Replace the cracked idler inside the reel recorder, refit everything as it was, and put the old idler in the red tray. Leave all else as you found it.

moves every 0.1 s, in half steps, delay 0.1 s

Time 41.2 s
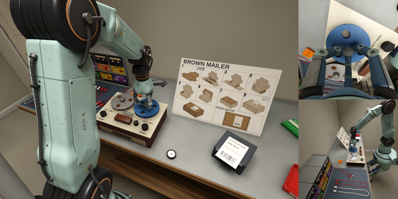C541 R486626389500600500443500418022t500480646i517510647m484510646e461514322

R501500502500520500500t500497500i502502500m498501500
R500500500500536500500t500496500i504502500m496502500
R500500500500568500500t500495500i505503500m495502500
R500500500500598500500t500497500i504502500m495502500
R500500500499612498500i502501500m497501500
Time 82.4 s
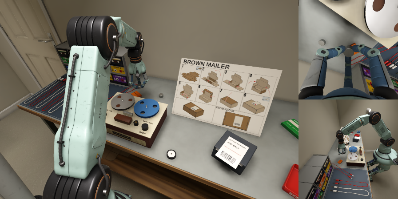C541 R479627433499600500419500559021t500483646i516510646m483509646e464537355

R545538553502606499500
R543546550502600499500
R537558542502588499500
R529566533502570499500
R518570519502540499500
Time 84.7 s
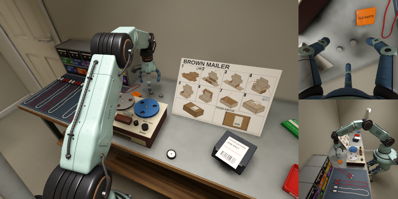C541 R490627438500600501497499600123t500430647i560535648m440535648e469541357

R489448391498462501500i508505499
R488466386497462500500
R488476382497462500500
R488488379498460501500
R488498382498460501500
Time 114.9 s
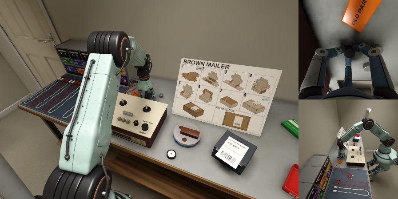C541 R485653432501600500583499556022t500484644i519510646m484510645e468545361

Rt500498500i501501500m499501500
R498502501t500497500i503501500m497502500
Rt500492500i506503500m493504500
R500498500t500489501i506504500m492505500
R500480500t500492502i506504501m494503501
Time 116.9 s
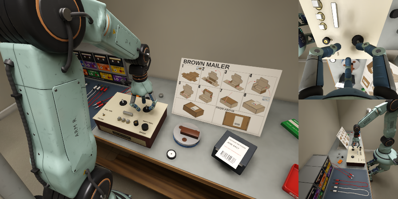C541 R484621374500600501583499556044t500470646i526515646m474515647e456509308

R498516404
R499528442
R502536473
R501538492
R500530497
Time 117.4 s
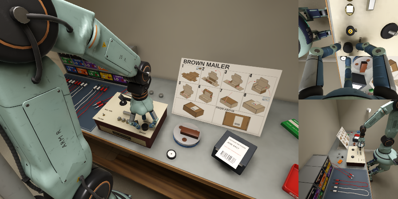C541 R484628359500600500583500556044t500470646i526515646m474515647e454508302

R500516500
R500506500
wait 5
Rt500505500i496498500m505497500
hold
Rt500505500i496497500m505497500
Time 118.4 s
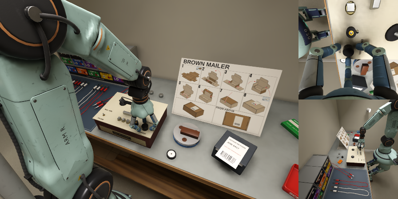C541 R484630359500600500582500557040t500473647i525514647m476514647e455508304

Rt500505500i496497500m505497500
Rt500505500i496497500m505497500
Rt500505500i496498500m505497500
Rt500499500i496498500m503499500
Rt500508497i490494496m511494495
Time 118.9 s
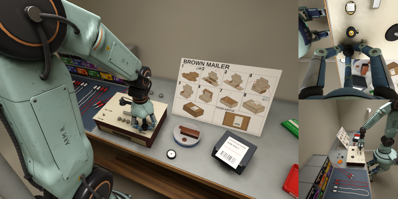C541 R484630359500600500582500557027t500478647i519511647m481511648e455508304

Rt500526485i469482478m532481476
R500502500t500539472i457475457m544474455
R500496500t500534477i461478465m540477463
R501486502i460479465
R501478502t500535475i457477459m543476457
R501474502t500538471i455475452m546475450
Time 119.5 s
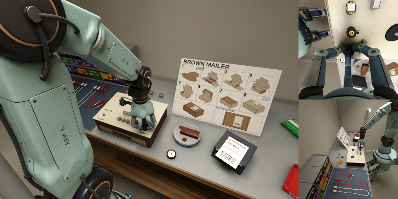C541 R484629359500600500582500557022t500482645i518510646m483508646e454508303

R501476502t500540468i454474448m547475446
R500474500t500537472i455474452m547476450
R512476493500506500500t500533478i459476461m544478459
R534486478500514500500t500528483i463478468m540480467
R562502463500526500500
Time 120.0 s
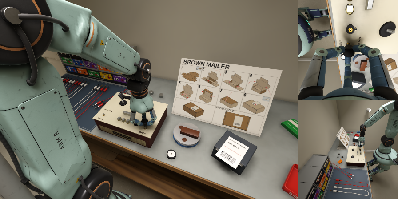C541 R486623358500600500584500554022t500483644i518510646m483509646e452507299

R588518447500538500500m540480466
R602530439500546500500t500531480i461477465m541479463
R605538436499546498500t500534476i457476458m544477456
R606546433499546498500t500537472i455474451m547476449
R604552435499546498500t500539470i454474448m548475446
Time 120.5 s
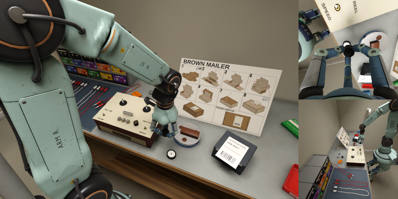C541 R511629344499600501598501520022t500483645i518510646m483509646e461509308

R592560445499540498500
R575568456498532497500
R547572470498520497500
R522572485499510498500
R505560496
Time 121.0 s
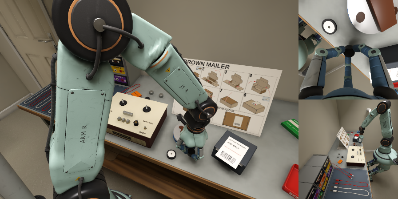C541 R531646332499600500600501491021t500483644i518510646m483509646e482517316

R497542500
R497522500t500536473i455474451m547476449
R500508500t500532478i458476459m544479458
Rt500529482i460477464m542480463
Rt500533477i457476457m545478456
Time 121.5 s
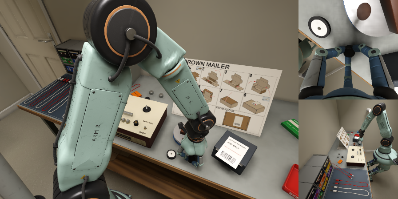C541 R531654332500600500600500490022t500483644i518510646m483509646e485519318

Rt500536473i454474450m547476449
Rt500520489i471484480m530485480
R500500500t500499500i499500500m501500500
Rt500498500i502501500m499501500
Rt500496500i503502500m497502500
Rt500494501i504502500m494503500
R500498500t500492501i505503500m494504500
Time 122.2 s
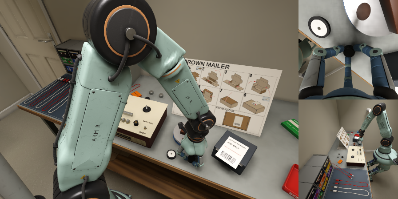C541 R531654332500600500600500490031t500478645i521512646m479511646e485519318

R500482500t500495501i503502500m496503500
R500458500t500497501
R495436504500502500500
R488422510500506500500
R466422522500516500500
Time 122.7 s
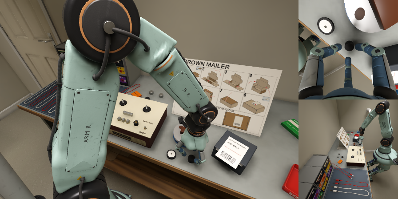C541 R530641333500600500599500488040t500472646i524514646m475514647e475514313

R439432539500528500500
R416444552500536500500
R404456559498542501500
R399466563498546501500
R398474564501546502500
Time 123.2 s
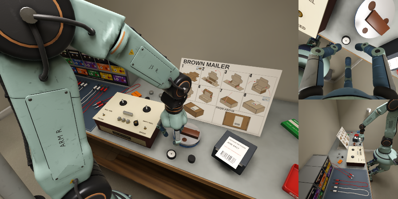C541 R507627346501600500589499455040t500472646i524514646m475514647e456508304

R399482563501544502500
R398488564501546502500
R399494563501544502500
R407498557500540503500
R430508543500532503500
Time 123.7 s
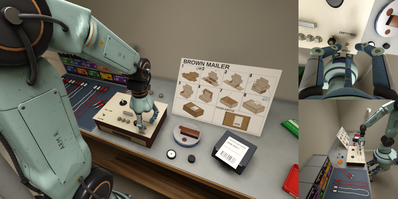C541 R480623362501600500565499424040t500472646i524514646m475514647e453507300

R457520529501520502500
R477528516501510502500
R491532505
R498526501
R500516500
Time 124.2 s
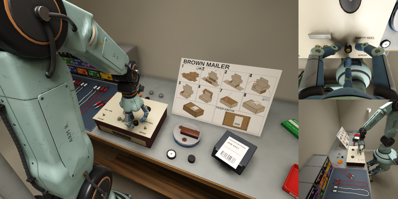C541 R474630366500600500557500418040t500472646i524514646m475514647e455508306

hold
R500502500
R500502500
hold
hold
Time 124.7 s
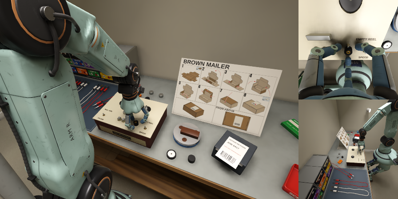C541 R474631366500600500557500418040t500472646i524514646m475514647e455509306

hold
Rt500505500i497498500m504498500
hold
Rt500505500i497498500m504498500
Rt500505500i497498500m504497500
Rt500505500i497498500m504497500
Rt500505500i497498500m504497500
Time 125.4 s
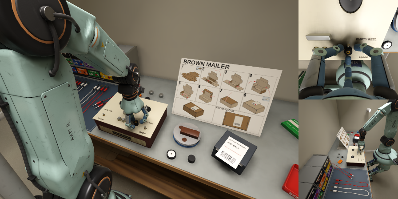C541 R474631366500600500557500418029t500479647i521512646m480511647e455509306

Rt500505500i496498500m505498500
Rt500505500m505498500
Rt500499500i496498500m505498500
Ri496498500m500500499
Rt500502499i501500500m502499499
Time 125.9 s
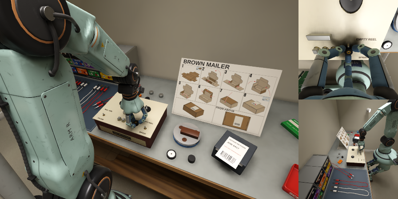C541 R474631366500600500557500418020t500482647i516509647m485509647e455509306

Rt500508497i494497497m508495496
Rt500512495i489494493m514492493
Rt500512495i488493494m514492493
R500492500
R500480500
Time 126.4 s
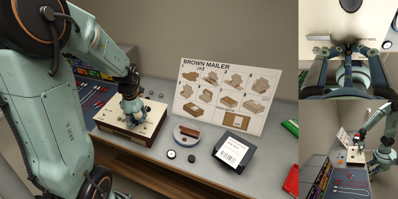C541 R474631366500600500557500418017t500484646i515508646m486508646e455508306

R502470499i488494494
R502462499
R507464515500504500500
R517474540500510500500
R532486572500518500500
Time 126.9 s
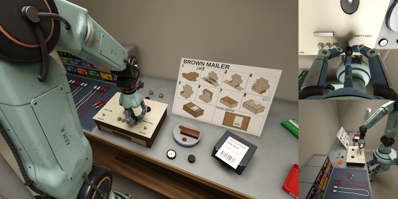C541 R475622368500600500555500416017t500485646i515509646m486509646e454508303

R543494596500524500500
R549498607500528500500i487493493m514492492
R552502612500530500500t500512494i485493492m516491491
R553508614502530499500t500513494i484492491m517490490
R552514610502528499500t500514493i483491490m518489489
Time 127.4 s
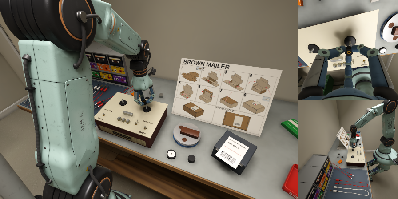C541 R487621395499600499533499406016t500485646i515509646m487509646e463517327

R552520610502528499500i483491491
R549528607502528499500
R539538587502522499500
R526548558502516499500
R513566533
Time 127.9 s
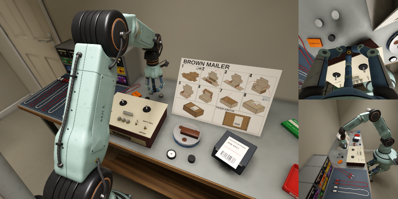C541 R499628422500600499510499401016t500485646i515509646m487509646e472533349

R504588512t500512494i486493492m516491491
R498594501t500513494i484492492m518490490
R499586498t500514493i483491491m518490489
R499564498
R499542498502502499500t500512494i484493492m516490490
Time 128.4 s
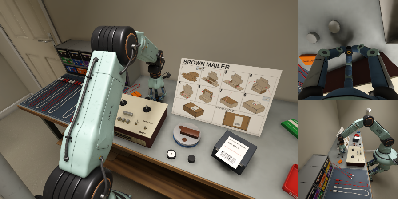C541 R500650424500600499508499400016t500486646i515509646m487510646e475542357

R499522498t500509496i487495494m512491493
R500508500
Rt501510495i485494493m513490492
Rt501512494i483493492m515489491
Rt501513493i482493490m517488489
R500506500t500507497i491496496m509494495
R500504500t500499500i500500501m500500501
R500502500t500497500i502501500m498501500
R500500500t500496500i503502500m496502500
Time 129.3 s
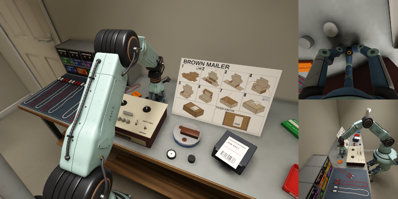C541 R500654424500600500507500400018t500485646i517509646m487511647e475543357

R500482500t500489500i508505500m491504500
R500452500t500490500i508505500m490504500
R500422500i504502500m493502500
R500406500m497500500
R498408497500492500500
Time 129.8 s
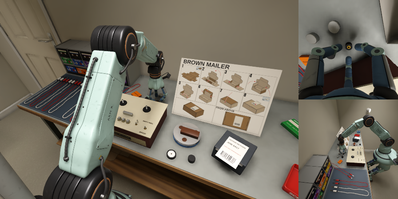C541 R500642424500600500507500400038t500473646i524514646m477514646e473537352

R491430489498480501500
R478448476498456501500
R463460460500424500500
R453470448501404502500
R448478442498398501500
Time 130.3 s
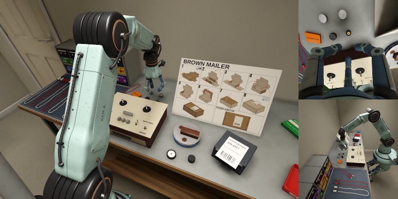C541 R494625417501600501549500413038t500473646i524513646m477514646e467526341

R448486442498394501500
R447490440498390501500
R447492440498390501500
R447494440498390501500
R447498440498390501500
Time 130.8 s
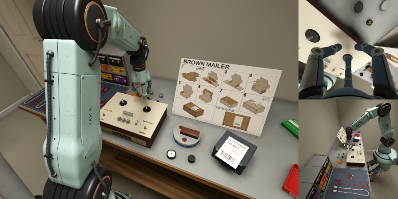C541 R480622401501600500600499496038t500473646i524513646m477514646e460516327

R448500442500392503500
R448502442500394503500
R451504445498398501500
R461510457498418501500
R475518472498444501500
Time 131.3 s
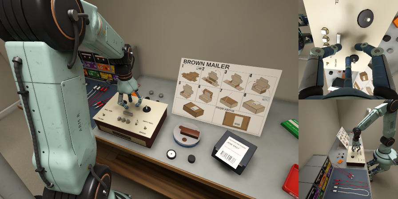C541 R466623385500600501560499580038t500473646i524513646m477514646e456511315

R488526484498470501500
R495532494500488500500
R499528498
R498516501
R500508500
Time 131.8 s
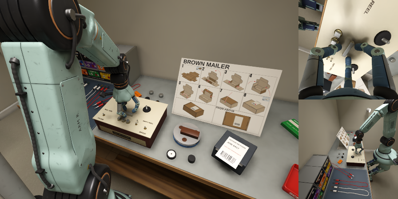C541 R464630382500600500543500590038t500473646i524513646m477514646e456512317

hold
R500500500
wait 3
Rt500504500i496498500m504498500
hold
Rm504498500
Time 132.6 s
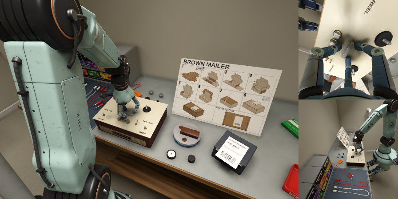C541 R463630382500600500543500590034t500475646i522512646m478513646e456512317

Rt500504500i496498500m504497500
Rm504497500
Rt500504500i497498500m504497500
Rt500504500i496498500m504497500
Rt500504501m505497500
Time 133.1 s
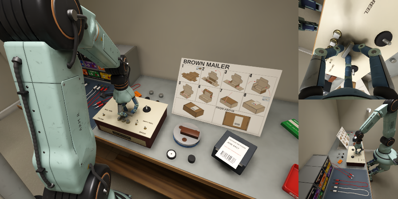C541 R464630382500600500543499590023t500480646i518510646m483510647e456512317

Rt500504500i501500500
Rt500504500m505496499
Rt500501500m506496499
Rm506495499
Rm506495499
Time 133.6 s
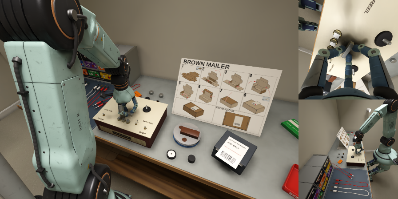C541 R464630382500600500543500590018t500484647i518510646m488509648e456512317

Rt500510495i489493494m512491492
Rt500528483i468482477m531480472
Rt500540468i458476456m540473449
R500492500t500542462i464475457m536472449
R500478500t500542463i464476456m537473447
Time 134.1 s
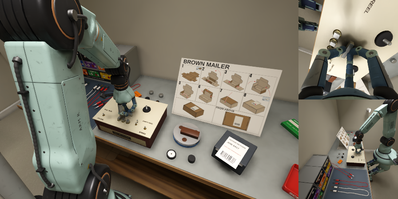C541 R463631382500600500543500590005t500486646i507508641m497507643e456512317

R500468500t500541465
R500464500t500540466
R500462500
R500456500500500500500i464475456
R489460506500492500500
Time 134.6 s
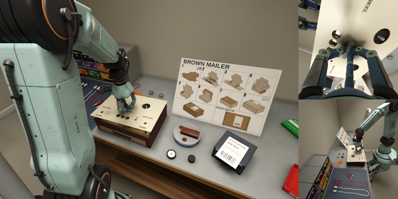C541 R463622382500600500543500590005t500487645i507508641m498508643e455510312

R473468517500480500500
R444480529500458500500
R414488546500434500500
R391494556501420502500
R382500561501412502500
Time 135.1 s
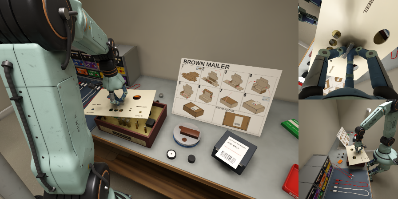C541 R449616390500600499506501600005t500487645i507508641m498508643e453511317

R379502563501410502500
R381504562501410502500
R384506560501412502500
R385510558500414503500
R403514549501428504500
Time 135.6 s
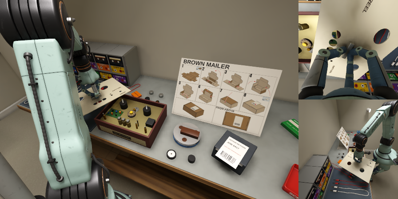C541 R416618406501600499430501572005t500487645i507508642m498508643e442520335

R429516536502446503500
R459534522501468502500
R485564510501486502500
R498590501
R503604498
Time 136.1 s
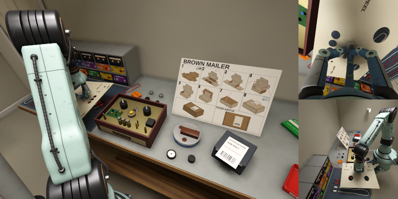C541 R403630413501600500410501543005t500487645i507508642m498508643e435528345

R502594499
R502568499
R502542499
R502526499
R502516499
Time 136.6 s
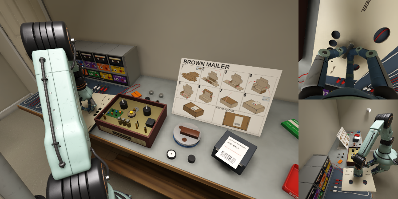C541 R403650413500600500410500543005t500487645i507508642m498508643e433534352

Rm536472448
hold
hold
R500508497t500527482i474482477m527480472
R500506497t500505498i495496498m506496497
R500504497t500498500i501501500m499501500
